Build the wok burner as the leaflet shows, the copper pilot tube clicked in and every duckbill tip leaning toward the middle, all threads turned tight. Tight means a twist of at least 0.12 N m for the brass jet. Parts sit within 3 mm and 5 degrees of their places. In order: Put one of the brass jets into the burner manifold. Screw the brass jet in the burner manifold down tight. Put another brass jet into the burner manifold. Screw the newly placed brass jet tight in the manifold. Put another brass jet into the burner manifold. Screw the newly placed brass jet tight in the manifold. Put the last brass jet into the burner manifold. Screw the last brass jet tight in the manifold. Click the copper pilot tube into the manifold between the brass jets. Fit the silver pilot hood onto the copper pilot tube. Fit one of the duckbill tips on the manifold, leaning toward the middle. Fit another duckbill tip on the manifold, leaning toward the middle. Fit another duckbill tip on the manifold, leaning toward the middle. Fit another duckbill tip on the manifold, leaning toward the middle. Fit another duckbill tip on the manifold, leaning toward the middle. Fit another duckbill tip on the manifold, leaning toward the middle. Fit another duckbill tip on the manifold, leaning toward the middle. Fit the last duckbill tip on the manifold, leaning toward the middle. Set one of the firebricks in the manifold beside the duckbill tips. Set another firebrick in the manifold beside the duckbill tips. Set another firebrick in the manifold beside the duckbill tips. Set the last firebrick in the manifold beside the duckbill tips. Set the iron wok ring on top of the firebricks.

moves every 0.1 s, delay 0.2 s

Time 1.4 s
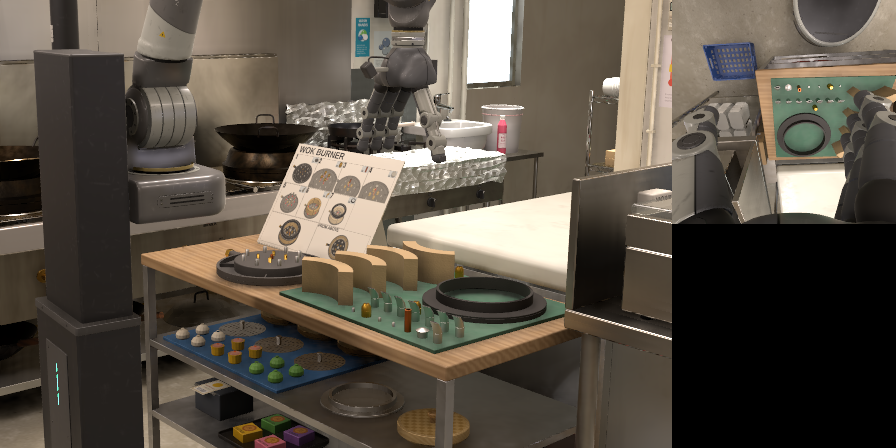C512 R534560701500600500443500582152t500408676i530590678m500590678r470590678e441457706

hold
Ri500503499r500503499
Ri500513494r500513494
Ri500520490r500520490
Ri500528483r500528483
Ri500521485r500521485
Ri500511491r500511491
Ri500505496r500505496
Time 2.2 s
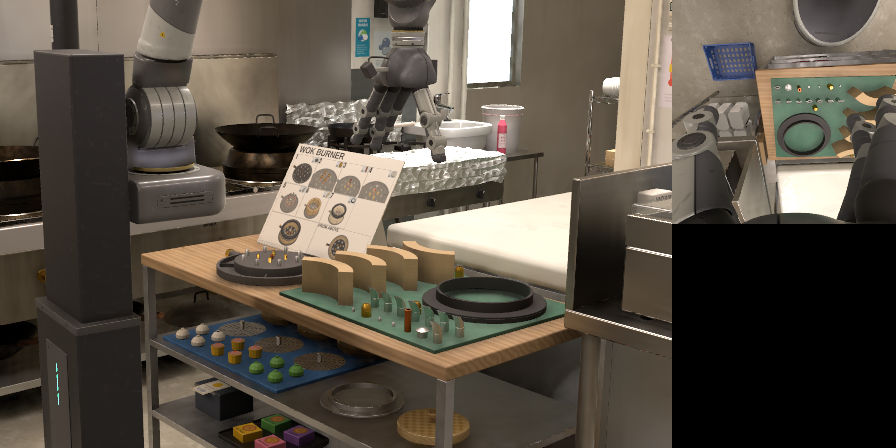C512 R534560701500600500443500582152t500407676i530616665m500590678r470616665e441457706

Ri500503497r500503497
Rt500501500i500507494m500499500r500507494
R499505503500499500500t500509500m500491500
R497512508500497500500t500512500m500488500
R496519512500496500500t500511499m500489499
R495523514500495500500t500509499m500490499
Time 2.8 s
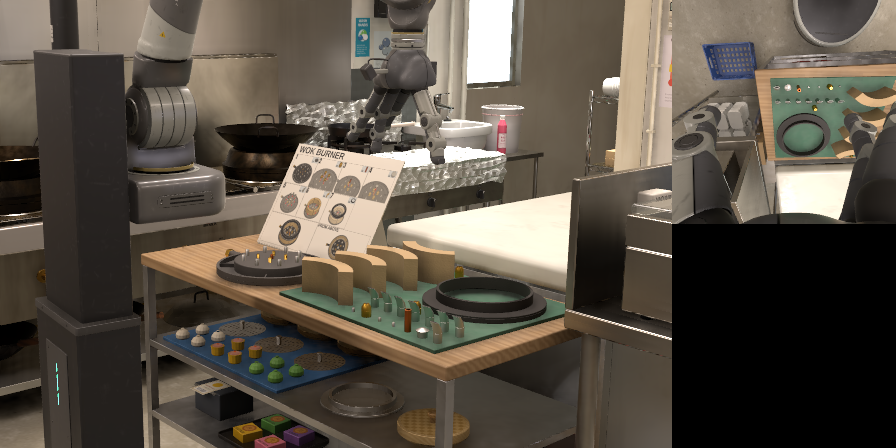C512 R533562702500600500442500581148t500413677i530623658m500584679r470623658e441457706

R494527517501494500500t500507500m500489500
R493530519501493501500t500507500m500488500
R492532520501492501500t500507500m500488500
R493533521501492500500t500507500m500488500
R492533521500493500500t500508500m500488500
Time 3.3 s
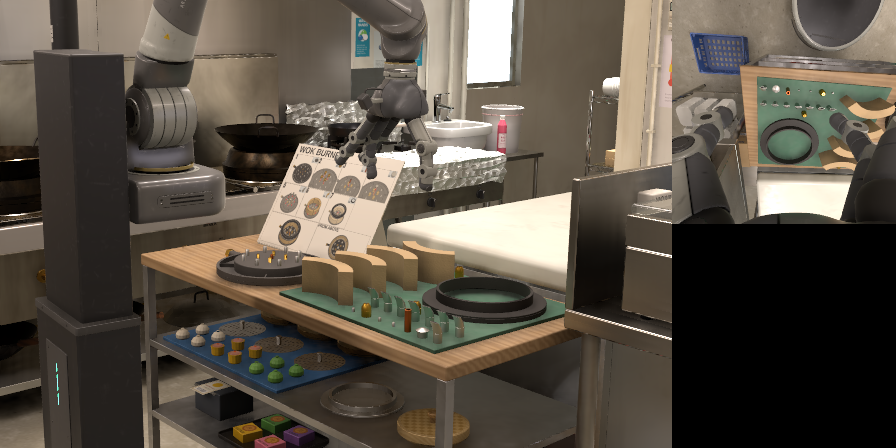C512 R530576711499600501433499574117t500426676i530625657m500566678r470625657e444458705

R492533521500493500500t500508500m500488500
R493533521501492500500t500509500m500488500
R493533521501492500500t500509499m500488500
R492533520501493500500t500510499m500488500
R492533520501493500500t500510500m500488500e523513493
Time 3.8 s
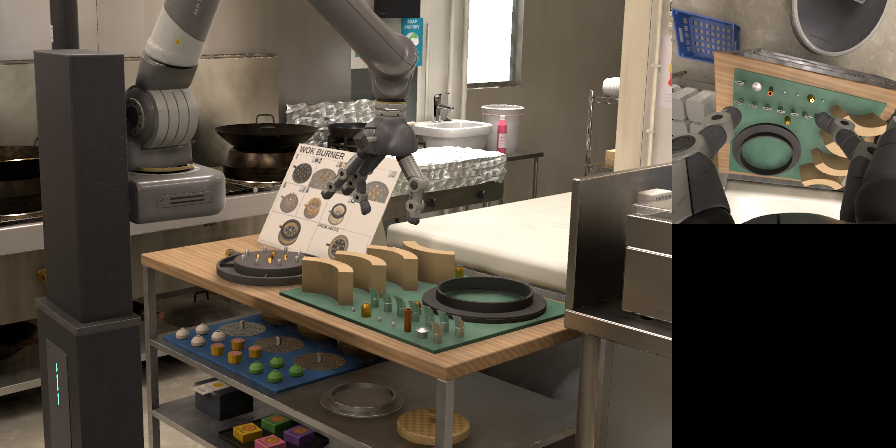C512 R526595723498600501423497563088t500437676i530625657m500548678r470625657e453462702

R493533521500492500500t500510500m500488500
R493533521500492500500t500511500m500488500
R492533521501492501500t500512500m500490500
R492533521501493500500t500512500m500495500
R493533519500493500500t500512500m500496500
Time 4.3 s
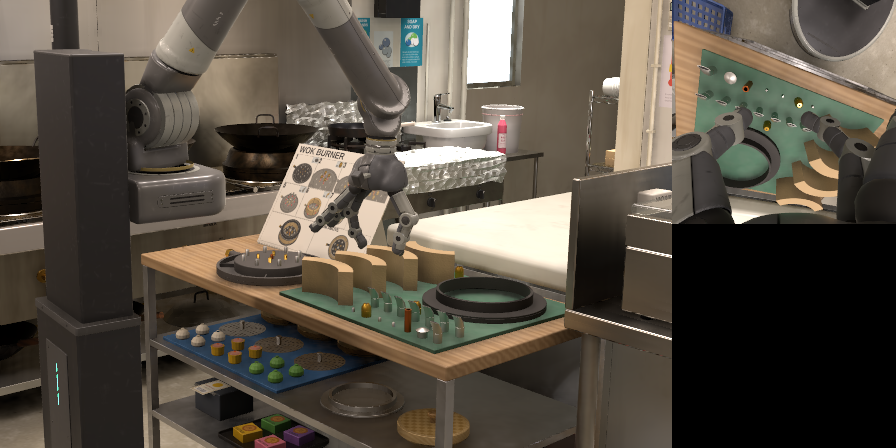C512 R522614734496600502414496551055t500451676i530625657m500530678r470625657e466469700

R493532519500493500500t500512500m500498500
R494529517500494500500t500512500
R495526513500495500500t500501500m500498500
R497522510501496500500t500506498i500498502m500487496r500498502
R498518507t500504500i500499500m500501500r500499500
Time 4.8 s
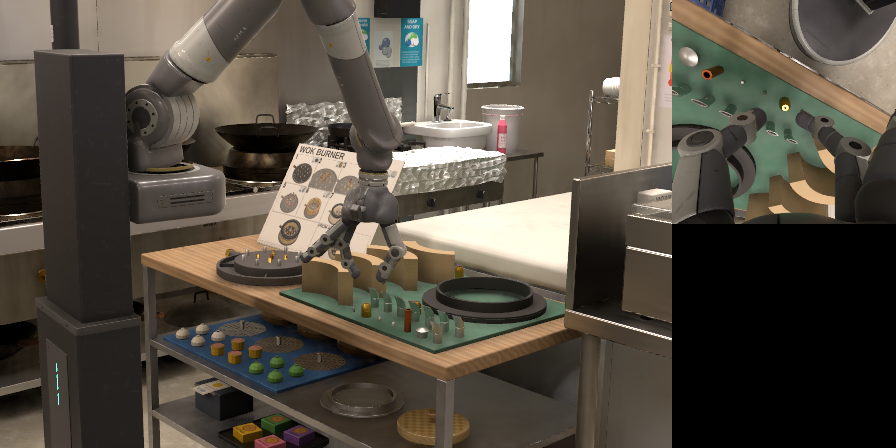C512 R518631744495600501409495540034t500468676i530625657m500525678r470625657e481479705

R498511504500499500500m500503501
R499504502t500503501i500501499r500501499
Rt500505499i500502498m500492498r500502498
Rt500502500m500501500
Ri500505496r500505496
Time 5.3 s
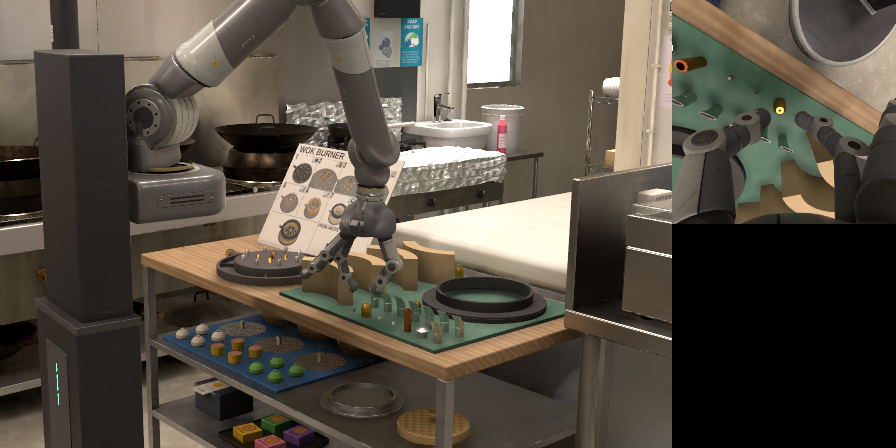C512 R517638747495600502407494537028t500472676i530620661m500523678r470620661e487484708

R501505500i500505496r500505496
R503512499
R503517499i500503497r500503497
R502519500500499499500
R499517500
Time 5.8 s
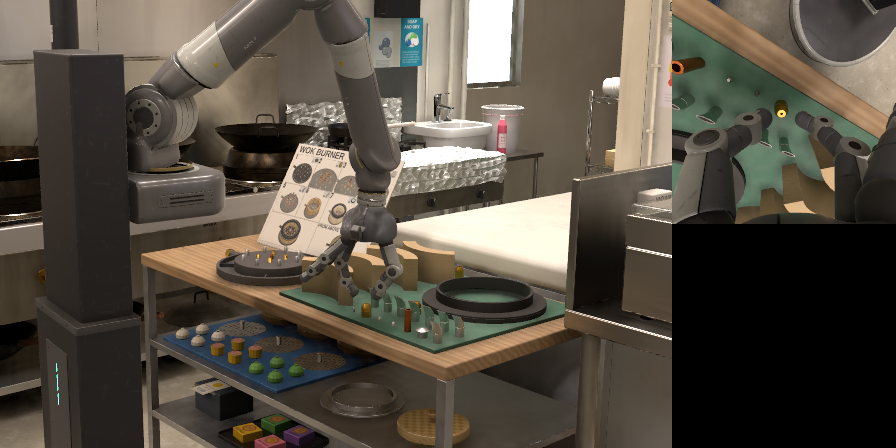C512 R518641747495600502407494537027t500473676i530624658m500524678r470624658e489486708

R499513500m500499500
R500508500t500505500m500495500
R501503500
R500501500m500495500
Rt500505500m500495500
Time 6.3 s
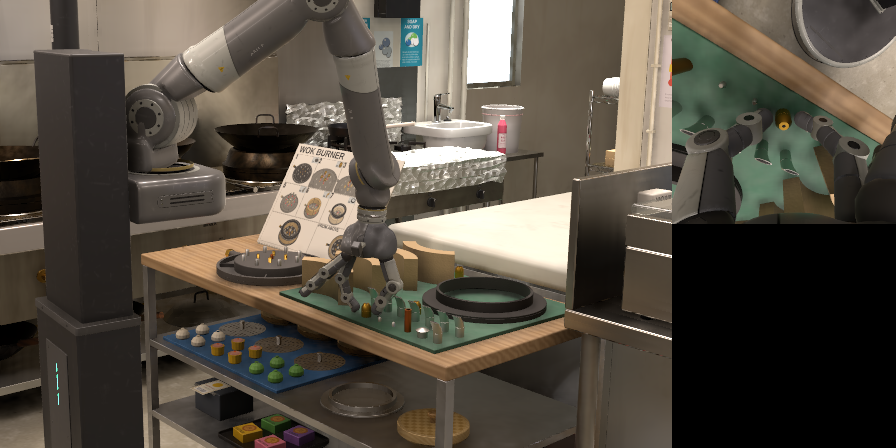C512 R518648747495600502407495536023t500475676i530625657m500522678r470625657e494491711

Rt500505500m500495500
Rt500502500m500496499
Rt500506497i500495505m500489495r500495505
R500497500t500511495i500493506m500481492r500493506
R500492500t500513495i500493506m500480491r500493506
R500482500t500514495i500492506m500479491r500492506
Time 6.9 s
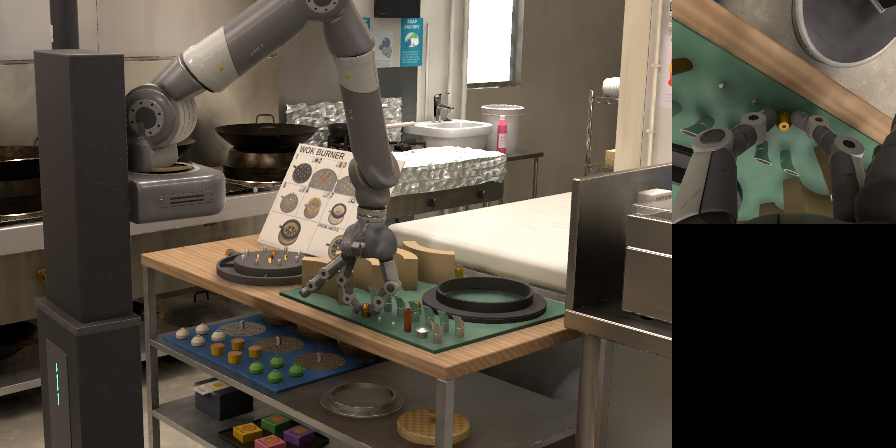C512 R518649747495600502407495536015t500479676i530624657m500518678r470624657e494491712

R499472501i500492506m500479491r500492506
R495462507500498501500t500514494i500492506m500478490r500492506
R490453515500494501500i500492505r500492505
R482456527500489500500i500492505r500492505
R473469540500484500500i500493504r500493504
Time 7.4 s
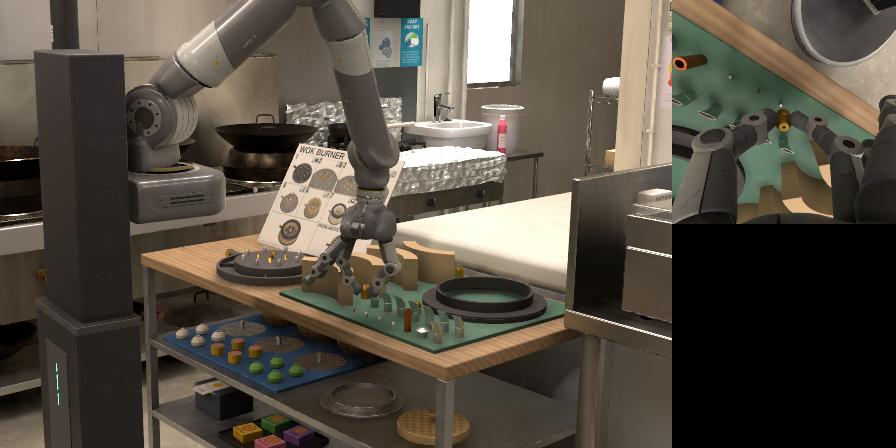C512 R517637748495600502407495535013t500480675i530612667m500517678r470612667e487483709

R467485549500480501500i500493504m500477490r500493504
R466497551500479501500
R466502551500479501500i500495502r500495502e509505528
R465503552500479501500e510507530
R465503552500480500500i500497501r500497501e509508533
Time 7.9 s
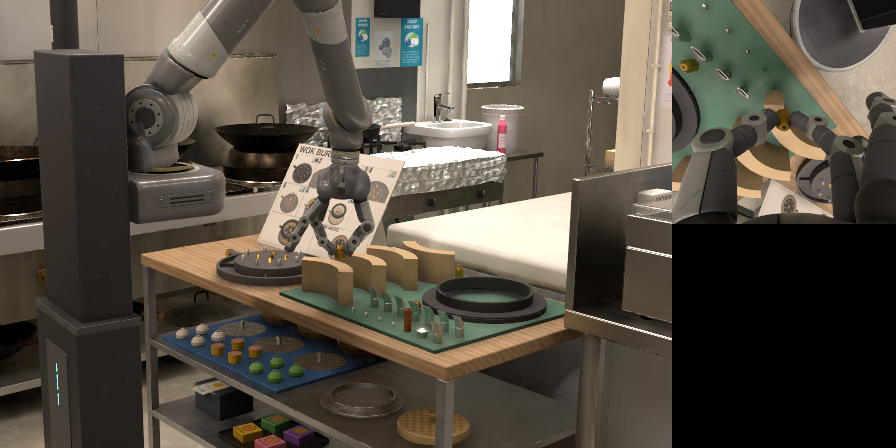C512 R503623769495600500400495505013t500481675i530601674m500517678r470601674e478474718

R466503552501480500500i500496501r500496501e508509535
R466503551501479501500
R465503551501479501500
R465503551501479500500
R465503551500479500500
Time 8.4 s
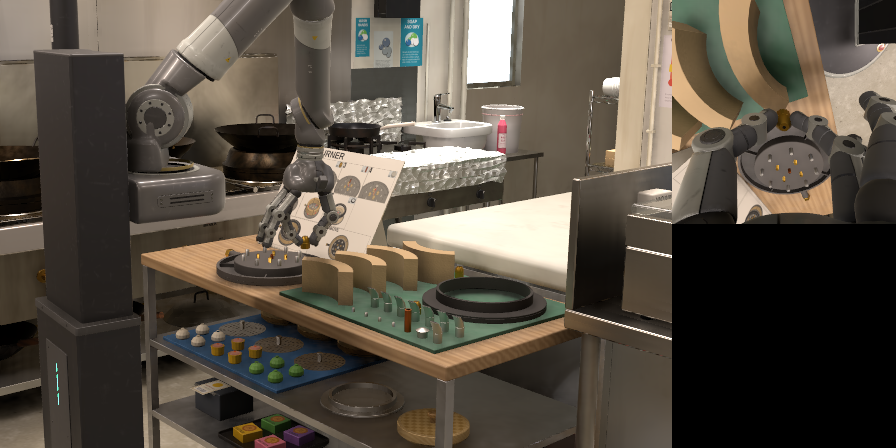C512 R483625798495600498406495466013t500481675i530594676m500517678r470594676e483478738

R465504551500479500500
R466505551501480500500
R467509549501481500500
R468516546501481500500
R476522534501486500500
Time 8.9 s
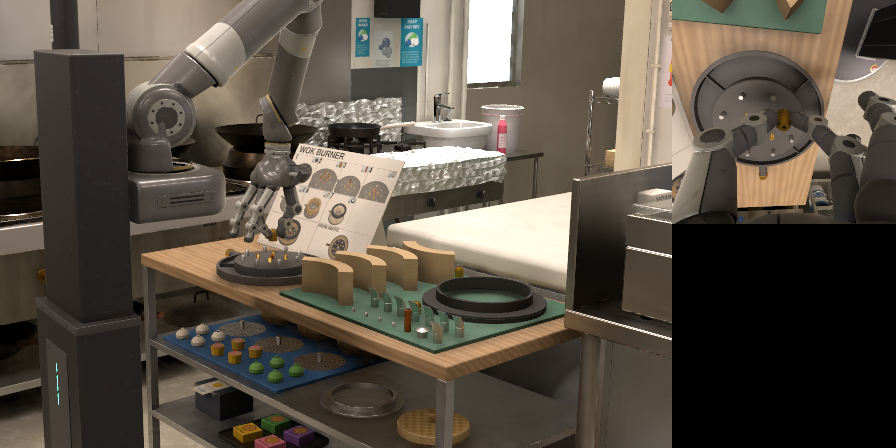C512 R464627826496600496427494432013t500481675i530594676m500517678r470594676e483487761

R488524518501493500500
R497517506501497500500
R500507501
hold
hold
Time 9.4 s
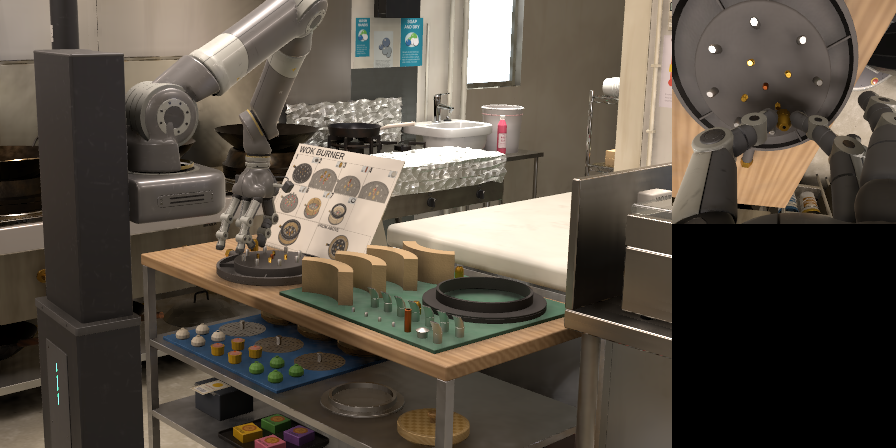C512 R453637841497600495444494418013t500481675i530594676m500517678r470594676e481499779

R500499499
hold
hold
hold
hold
R501499500
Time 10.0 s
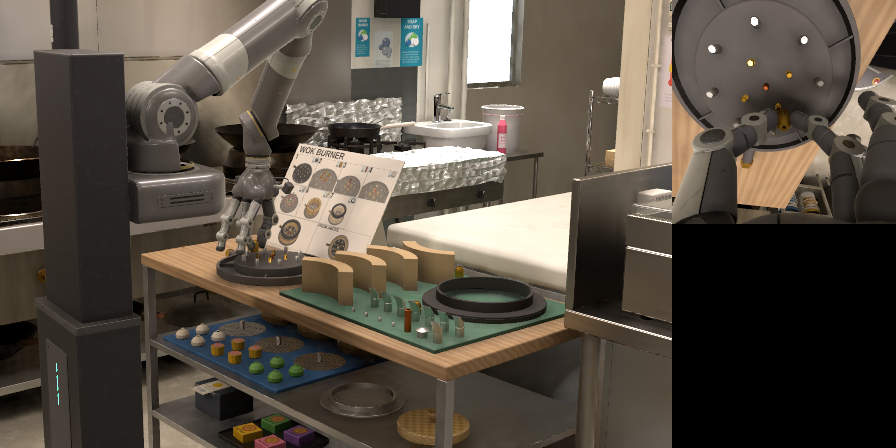C512 R453638841497600496444495418013t500481675i530594676m500517678r470594676e481499779

R502500500
R504501500
R504502500
R504502500
R503502500
R503503500
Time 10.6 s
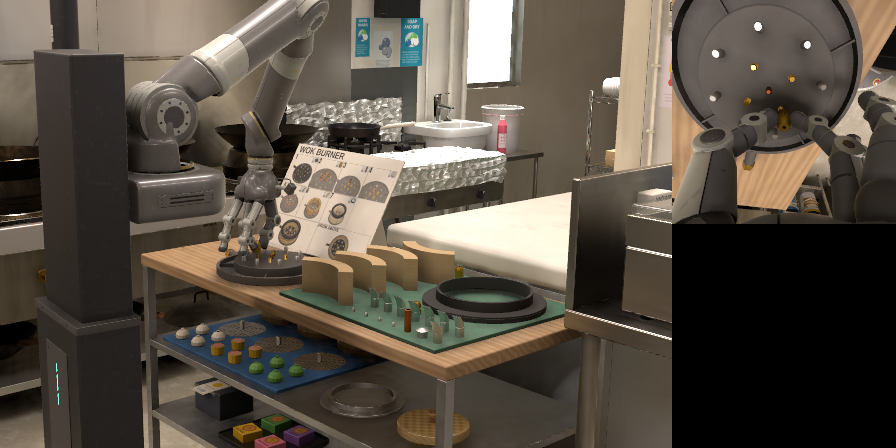C512 R455638841497600496444495418013t500481675i530594676m500517678r470594676e482500778

R501504500
R500504500e504506500
R500504500e504506500
R500504500e502503501
Re500501501
